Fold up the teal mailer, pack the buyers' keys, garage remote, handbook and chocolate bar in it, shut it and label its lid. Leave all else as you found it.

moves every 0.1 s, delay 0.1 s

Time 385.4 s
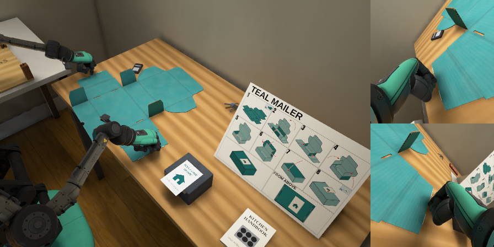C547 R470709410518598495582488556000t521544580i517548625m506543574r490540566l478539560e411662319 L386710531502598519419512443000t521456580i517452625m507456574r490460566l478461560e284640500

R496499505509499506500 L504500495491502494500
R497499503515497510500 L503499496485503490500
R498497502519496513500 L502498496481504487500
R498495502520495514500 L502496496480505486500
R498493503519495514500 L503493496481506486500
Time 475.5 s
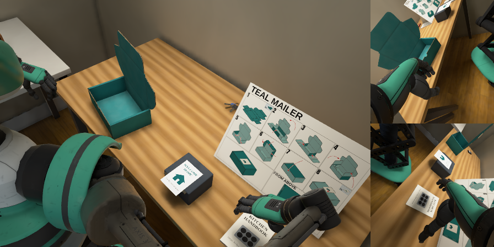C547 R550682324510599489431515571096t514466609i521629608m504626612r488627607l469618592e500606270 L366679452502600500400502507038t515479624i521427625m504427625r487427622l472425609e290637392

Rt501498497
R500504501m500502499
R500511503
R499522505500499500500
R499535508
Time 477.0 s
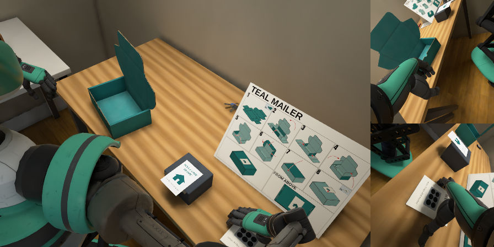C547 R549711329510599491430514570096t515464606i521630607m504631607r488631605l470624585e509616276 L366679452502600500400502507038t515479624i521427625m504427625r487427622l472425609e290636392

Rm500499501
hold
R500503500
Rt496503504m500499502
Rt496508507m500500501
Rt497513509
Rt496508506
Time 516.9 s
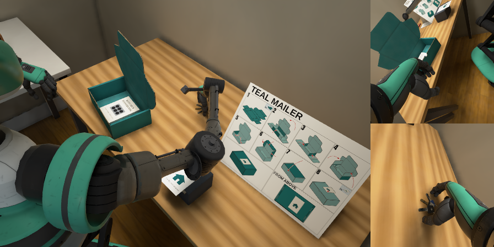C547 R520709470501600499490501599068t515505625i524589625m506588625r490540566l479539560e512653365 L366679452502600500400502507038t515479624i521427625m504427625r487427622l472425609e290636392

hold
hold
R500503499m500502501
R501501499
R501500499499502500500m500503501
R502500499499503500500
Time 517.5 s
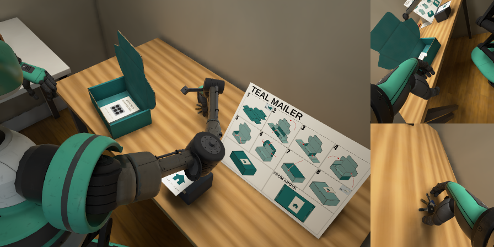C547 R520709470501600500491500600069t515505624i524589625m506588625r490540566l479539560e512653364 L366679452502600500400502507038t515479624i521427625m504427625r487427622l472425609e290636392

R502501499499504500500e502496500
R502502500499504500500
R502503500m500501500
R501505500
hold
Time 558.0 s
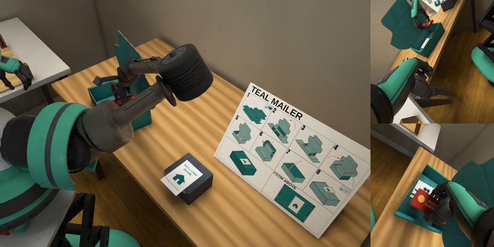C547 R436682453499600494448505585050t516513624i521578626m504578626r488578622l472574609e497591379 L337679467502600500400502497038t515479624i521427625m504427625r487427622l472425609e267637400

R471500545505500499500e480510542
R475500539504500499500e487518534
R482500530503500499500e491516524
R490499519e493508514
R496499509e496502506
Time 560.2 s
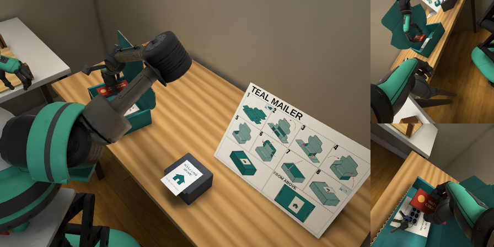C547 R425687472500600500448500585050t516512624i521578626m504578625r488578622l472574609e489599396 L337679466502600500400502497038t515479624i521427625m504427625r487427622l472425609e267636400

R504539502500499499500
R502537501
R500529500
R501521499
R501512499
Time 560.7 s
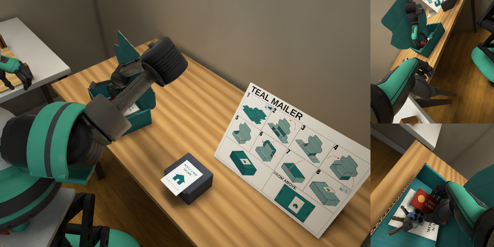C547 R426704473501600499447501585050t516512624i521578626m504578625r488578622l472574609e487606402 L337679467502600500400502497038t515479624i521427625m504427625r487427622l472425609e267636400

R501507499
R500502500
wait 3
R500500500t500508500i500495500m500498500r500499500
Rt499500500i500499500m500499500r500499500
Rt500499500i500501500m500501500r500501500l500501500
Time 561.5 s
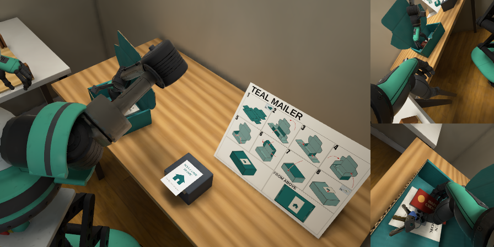C547 R427706473501600500447501585052t516511625i521578626m504578625r488578622l472574609e487608402 L337679467502600500400502497038t515479624i521427625m504427625r487427622l472425609e267636400

Rt500499500i500502500m500502500r500502500l500502500
Rt500499500i500503500m500503500r500503500l500503500
Rt500498500i500503500m500503500r500504500l500504500
Rt500496500i500506500m500505500r500507500l501507500
Rt500498500m500505500l501509500
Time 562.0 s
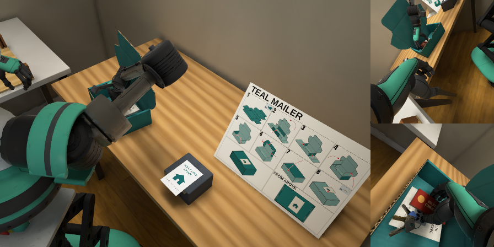C547 R427706473501600500447501585059t515508625i521582626m504582625r488582622l473578609e487608402 L337679467502600500400502497038t515479624i521427625m504427625r487427622l472425609e267636400

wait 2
Rl500502500
hold
R500498500t500501500l499502500
R500496500
R500488500
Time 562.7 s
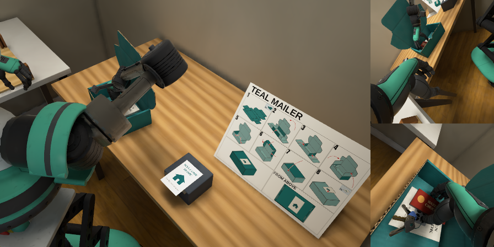C547 R427705473501600500447501585063t515508625i521586626m504586625r488586622l473587609e487607402 L337679467502600500400502497038t515479624i521427625m504427625r487427622l472425609e267636400

R500476500
R499465500
R499458499
R499461499
R499470500
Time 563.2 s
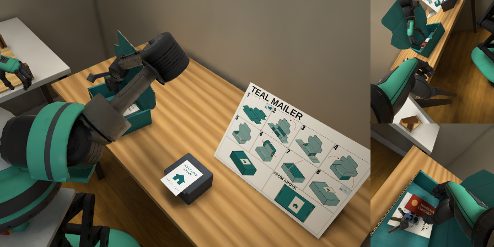C547 R427691473501600500447500585062t515508625i521586626m504586625r488586622l472588609e488600398 L337679467502600500400502497038t515479624i521427625m504427625r487427622l472425609e267636400

R500483500
hold
hold
hold
hold
R494496497
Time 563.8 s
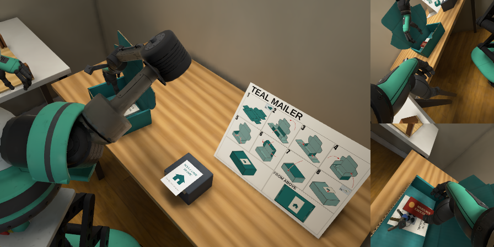C547 R426685472501600500447501585062t515508625i521586626m504586625r488586622l472588609e489597395 L337679467502600500400502497038t515479624i521427625m504427625r487427622l472425609e267636400

R488492492e500497498
R483488482500498501500e507501493
R484486473500496501500e513503487
R494486465501493502500
R508490459502490502500e527504465
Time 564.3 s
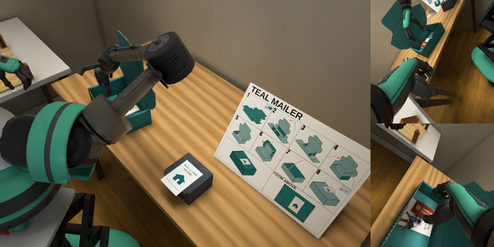C547 R420680464500600500444500583062t515508625i521586626m504586625r488586622l472588609e491597392 L337679467502600500400502497038t515479624i521427625m504427625r487427622l472425609e267636400

R519493454502488502500e533510454
R524495452502486503500
R524496452502486503500
R522497456502487502500
R516497466501490502500
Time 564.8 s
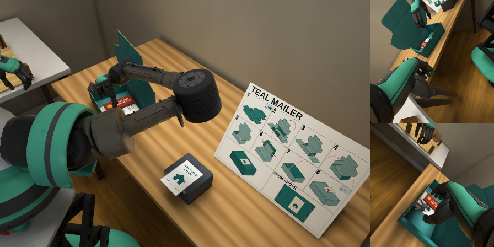C547 R431676440495600505426493567062t515508625i521586626m504586625r488586622l472588609e510610363 L337679466502600500400502497038t515479624i521427625m504427625r487427622l472425609e267636400

R511498477500493501500
R506499488
hold
hold
hold
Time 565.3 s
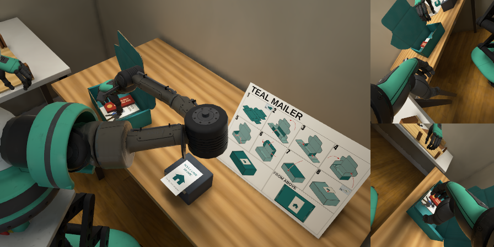C547 R434675434494600506422492562062t515508625i521586626m504586625r488586622l472588609e512619354 L337679467502600500400502497038t515479624i521427625m504427625r487427622l472425609e267636400

hold
B501503495
B502507486
B503513475
B504518465
B505523455
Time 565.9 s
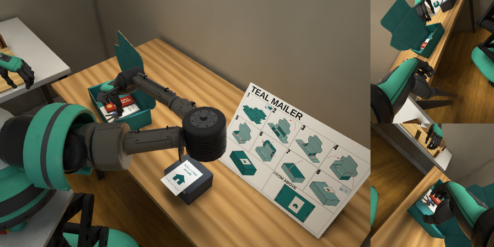C547 R435676432494600505425492566062t515508625i521586626m504586625r488586622l472588609e508619348 L340679470502600500400502502038t515479624i521427625m504427625r487427622l472425609e266636409

B507527445
B508531437
B510535430
B511538424
B512541419
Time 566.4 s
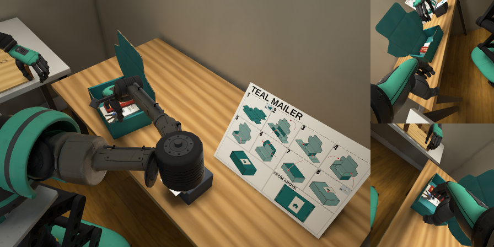C547 R438676427495600506439492579062t515508625i521586626m504586625r488586622l472588609e495619332 L351679481502600499402502520038t515479624i521427625m504427625r487427622l472425609e268636432

B512542416
B512543414
B512543413
B512543414
B512542417
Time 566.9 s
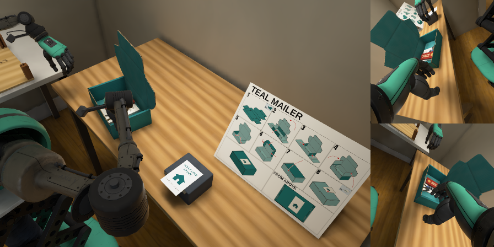C547 R440676417497600508464492593062t515508625i521586626m504586625r488586622l472588609e468619309 L373679494502600499412502548038t515479624i521427625m504427625r487427622l472425609e279636472

B512540421
B511537426
B509534432
B508531439
B507527447
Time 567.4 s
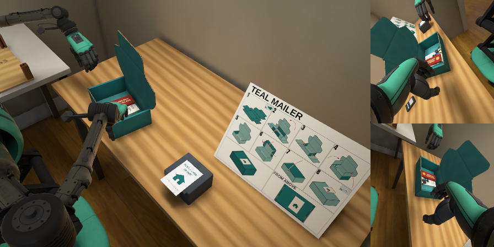C547 R440676407500600508493492599062t515508625i521586626m504586625r488586622l472588609e432619296 L398679501501600498430502571038t515479624i521427625m504427625r487427622l472425609e303636509

B505522457
B504516467
B503511478
B501506488
hold
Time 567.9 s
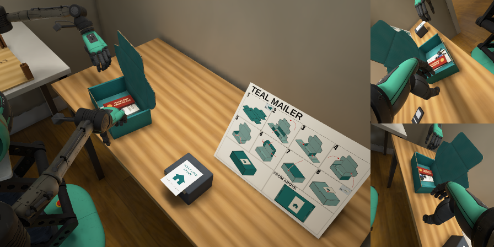C547 R439676403501600508505492600062t515508625i521586626m504586625r488586622l472588609e420619294 L408679501501600498439502579038t515479624i521427625m504427625r487427622l472425609e313636519

hold
hold
hold
L495500509500498500500t500502500i500498500m500498500r500498500l500498500
L488500519500495500500t500508500i500492500m500492500r500492500l500492500
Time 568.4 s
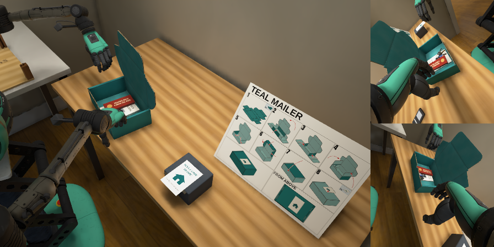C547 R438676403501600508506492600062t515508625i521586626m504586625r488586622l472588609e419619294 L409679501501600498440502580038t515479624i521427625m504427625r487427622l472425609e313636519

L478501534500491500500t500513500i500487500m500487500r500487500l500487500
L473502546500488500500
L482502553500486500500l501495500
L498502552500485501500l501498500
L523502547501484501500
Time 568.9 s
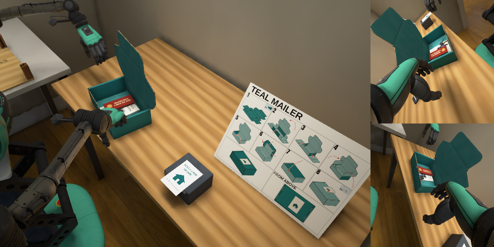C547 R438675403501600508506492600062t515508625i521586626m504586625r488586622l472588609e419619294 L399680519501600498427502569063t515492624i521414625m504414625r487414622l472412609e303633518

L544502543501484501500e544509505
L557502539501484500500
L561501535502485500500
L560501524502485500500
L557500512502486500500
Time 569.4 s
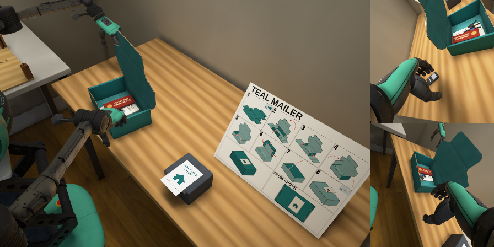C547 R439676403501600508506492600062t515508625i521586626m504586625r488586622l472588609e419619294 L422681542500600499410501544064t515493624i521414625m504414625r487414622l473412610e331638518

L544500500502489500500
L531499494502492500500
L516499494
hold
L501500499500500499500
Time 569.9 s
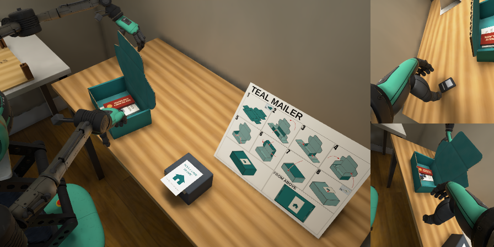C547 R439676403501600508506492600062t515508625i521586626m504586625r488586622l472588609e419619294 L438682542499600500405499531064t515493624i521414625m504414625r487414622l473412610e342638515

hold
hold
L500506499
L499516499500499500500
L499530499
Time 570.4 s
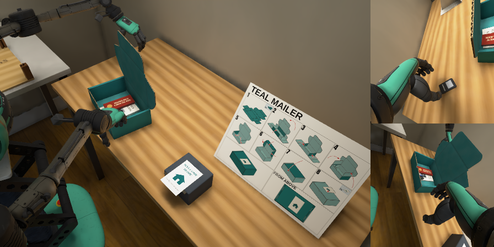C547 R438676403501600508506492600062t515508625i521586626m504586625r488586622l472588609e419619294 L439682542500600500405500531064t515493624i521414625m504414625r487414622l473412610e342638515

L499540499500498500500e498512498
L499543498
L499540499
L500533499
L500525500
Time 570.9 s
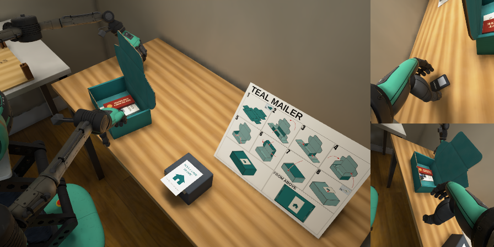C547 R438676403501600508506492600062t515508625i521586626m504586625r488586622l472588609e419618294 L438703541500600500404500529064t515493624i521414625m504414625r487414622l473412610e343646513

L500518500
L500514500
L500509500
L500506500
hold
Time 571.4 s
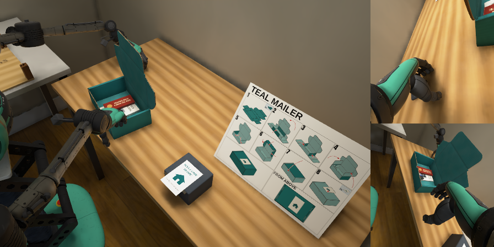C547 R438676403501600508506492600062t515508625i521586626m504586625r488586622l472588609e419618294 L438710541500600500404500529064t515493624i521414625m504414625r487414622l473412610e344648512

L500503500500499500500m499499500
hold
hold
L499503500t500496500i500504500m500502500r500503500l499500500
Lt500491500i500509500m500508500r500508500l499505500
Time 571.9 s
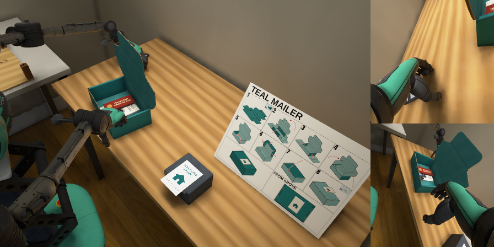C547 R438676403501600508506492600062t515508625i521586626m504586625r488586622l472588609e419618294 L438710541500600500404500528064t515493624i521415625m504414625r487414622l473412610e344649512

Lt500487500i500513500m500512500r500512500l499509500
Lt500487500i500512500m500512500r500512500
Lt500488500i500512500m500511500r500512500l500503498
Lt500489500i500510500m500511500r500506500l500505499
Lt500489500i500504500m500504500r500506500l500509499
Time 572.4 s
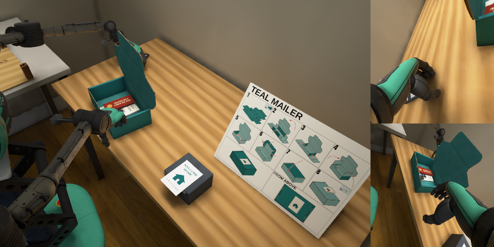C547 R438675403501600508506492600062t515508625i521586626m504586625r488586622l472588609e419618294 L438710542500600500404500528038t515485625i521432625m504431625r487431622l473422609e344648512

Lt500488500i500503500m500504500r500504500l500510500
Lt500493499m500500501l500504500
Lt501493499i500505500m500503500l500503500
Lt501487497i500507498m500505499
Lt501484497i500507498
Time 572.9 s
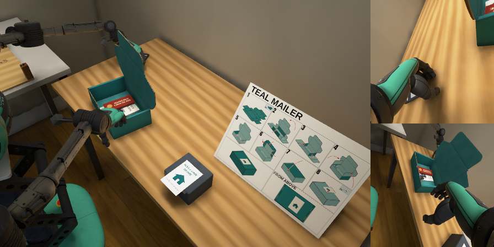C547 R438676403501600508506492600062t515508625i521586626m504586625r488586622l472588609e419618294 L438710542500600500404500528027t515478624i521438625m504435625r487435622l472432609e344648512

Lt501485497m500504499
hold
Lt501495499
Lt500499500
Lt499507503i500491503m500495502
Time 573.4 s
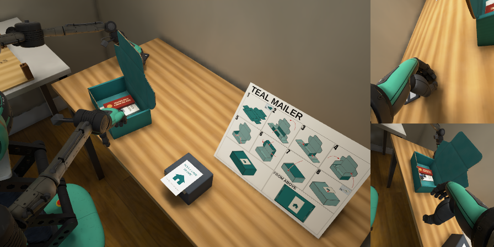C547 R438676403501600508506492600062t515508625i521586626m504586625r488586622l472588609e419618294 L438711541501600500404501528007t516463621i521443623m504439624r487435622l472432609e344649512

Li500490503m500494502
L499500500t499514502i500482502m500487502r500494500l500495500
L499497500t499520501i500477500m501483500r500489500l500489500
L500490500t500526500i500472499m501478499r500488500l500484500
L500480500t500522500i500479499m501480499r500487500l501485500
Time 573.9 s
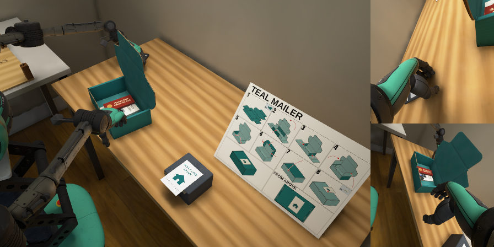C547 R438676403501600508506492600062t515508625i521586626m504586625r488586622l472588609e419618294 L438709541500600500404500528050t515484624i521418625m504421625r487425622l472422609e343648512

L497472502t500510500i500494500m500491500r500488500
L494467505t500502500i500503500m499499500
L492465508t500498500m499503500l500498500
L491465510i500503500l499498500e493483507
L491469510
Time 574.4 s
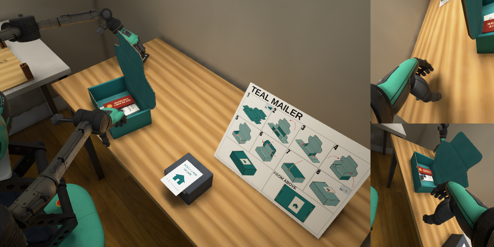C547 R438676403501600508506492600062t515508625i521586626m504586625r488586622l472588609e419618294 L436695544500600500404500528066t515494624i521413625m504412625r487414622l473412609e340644515

L493477508
L496487504
L498494502
hold
hold
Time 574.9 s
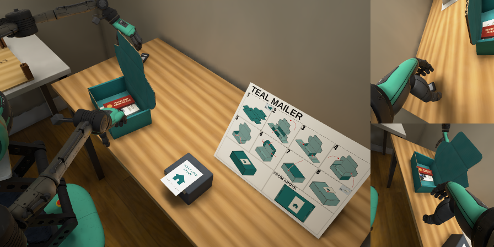C547 R438676403501600508506492600062t515508625i521586626m504586625r488586622l472588609e419619294 L433687547500600500404500528065t515493624i521413625m504413625r487413622l472411609e338639516

hold
L503503504502501500500
L507507509504501499500
L512512518508501497500
L515516525510501496500
L517518529512501495500
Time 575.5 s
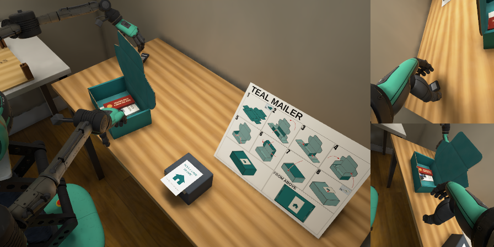C547 R438676403501600508506492600062t515508625i521586626m504586625r488586622l472588609e419619294 L437690552503600507404501529065t515493624i521413625m504413625r487413622l472411609e342640515

L518518528512501495500
L514514522510501497500
L509510515507501498500
L505504508
hold
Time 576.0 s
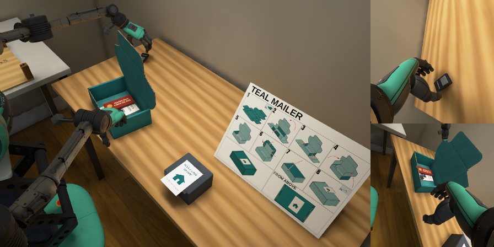C547 R439676403501600508506492600062t515508625i521586626m504586625r488586622l472588609e419619294 L444697563509597522405501531065t515493624i521413625m504413625r487413622l472411609e356641508

hold
hold
hold
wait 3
L500504500502500499500
L500510499504500498500
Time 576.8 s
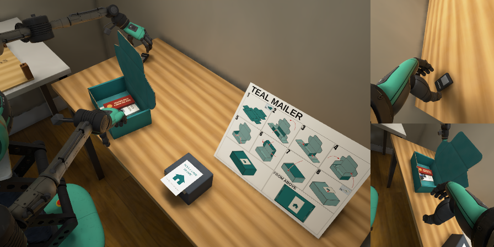C547 R438676403501600508506492600062t515508625i521586626m504586625r488586622l472588609e419619294 L444697564509597522405501531065t515493624i521413625m504413625r487413622l472411609e356641508

L498517498505501498500
L498519498505501497500
L498519499504501498500
L499517500
L500514500501500500500
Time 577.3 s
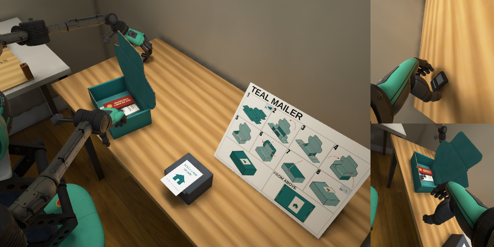C547 R438676403501600508506492600062t515508625i521586626m504586625r488586622l472588609e419619294 L443706563512595530406502533065t515493624i521413625m504413625r487413622l472411609e351647510

L500512500
L500508500
L500506500
hold
hold
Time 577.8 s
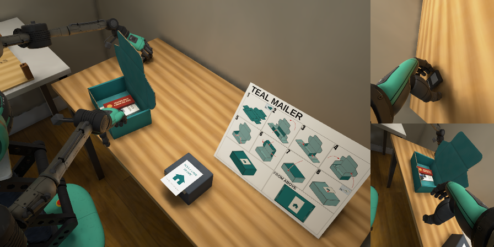C547 R438675403501600508506492600062t515508625i521586626m504586625r488586622l472588609e419619294 L444710563512594530405502532066t515494624i521414625m504413625r487413622l472411609e352648508

Lt501499500
hold
Li501500501
Lt501493500i500507500m500506500r500505500l500504500
Lt501488500i500512500m500511500r500510500l500510500
L499502500500500500500t500487500m500512500r500512499l500510500
Lt500488500i500512500m500512500r500512499l500510499
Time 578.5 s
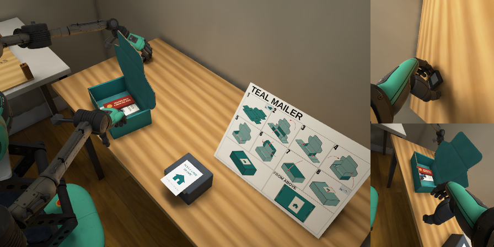C547 R438676403501600508506492600062t515508625i521586626m504586625r488586622l472588609e419619294 L444710563513594530405502533048t515485624i520422625m504422625r487422622l472420609e352648508

Lt500490500i501512500m500511500r500512500l500511500
Lt501491500i501511500m500510500r500505500l500510500
L499503501t501496499i500501499m500500499r500501500l500502500
Lt501487497i500503498m500500498
Lt502480495i500506498m501502498
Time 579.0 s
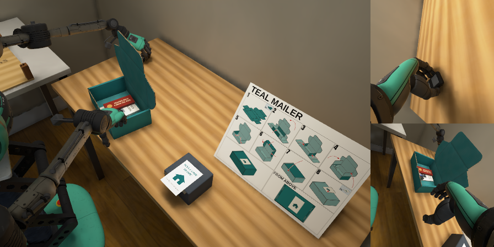C547 R438676403501600508506492600062t515508625i521586626m504586625r488586622l472588609e419619294 L444710563513594530405503533039t515481625i521427625m504428625r487431621l472430609e352648508

Lt502482496
Lt501482496i500511498m500508498r500502500l500503500
Li500512498m500509498
Lr500502500
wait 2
L499499500
L499493500
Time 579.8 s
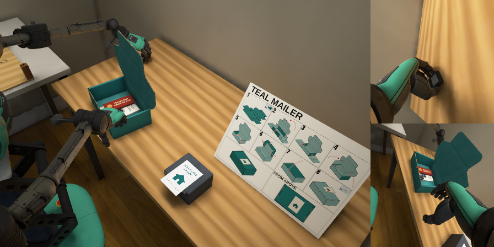C547 R438676403501600508506492600062t515508625i521586626m504586625r488586622l472588609e419619294 L444710563513594530405503532037t515479624i521427625m504427625r487432621l472431609e352648508

L499483500t501485497i499509499m500507499
L499472500t501488498i499508499m500506499e490487509
L499461499
L498455498
L492456493500502500500
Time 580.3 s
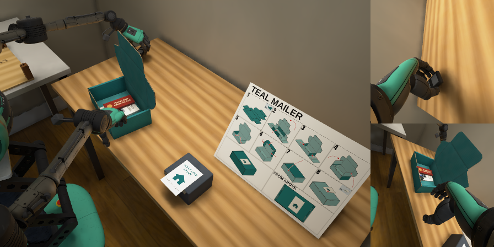C547 R438675403501600508506492600062t515508625i521586626m504586625r488586622l472588609e419619294 L443695563513594531405502532037t515479624i521427625m504427625r487432621l472431609e347642513

L483463487500503500500
L471476479500505500500t501486497
L461488470499507500500t501484497i500509498
L455497465499509501500t501482496i500510498m501507498e441493508
L453499463499510501500t501481496
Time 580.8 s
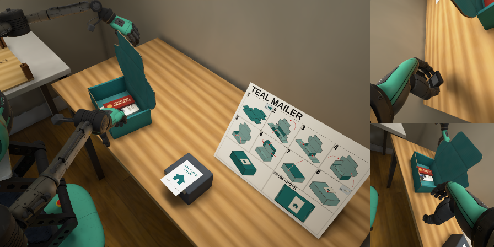C547 R438676403501600508506492600062t515508625i521586626m504586625r488586622l472588609e419619294 L429684552516594530409502541037t515479624i521427625m504427625r487432621l472431609e323639519

L453500463499510501500
L453499463499510500500
L453499463499509500500
L453499463498509501500
L457499463498509501500
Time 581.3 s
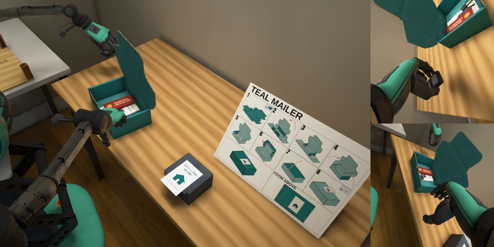C547 R438676403501600508506492600062t515508625i521586626m504586625r488586622l472588609e419619294 L408683535520594528416502554037t515479624i521427625m505427625r487433621l472431609e301633517

L463499462499510500500
L480499459499510500500
L498498456499510501500
L516498454499509501500
L526498452500509501500t501488498i499507499m500506498
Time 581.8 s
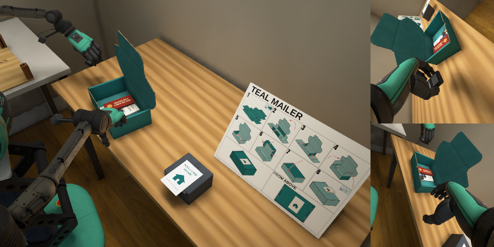C547 R438676403501600508506492600062t515508625i521586626m504586625r488586622l472588609e419619294 L399682512524594523427502568037t515479624i521427625m505427625r487433621l472431609e289626513

L531498451500509500500
L531498451500510500500e536518511
L531497451499509499500
L531497451500509499500
L529498452500509500500t500485497i500508498
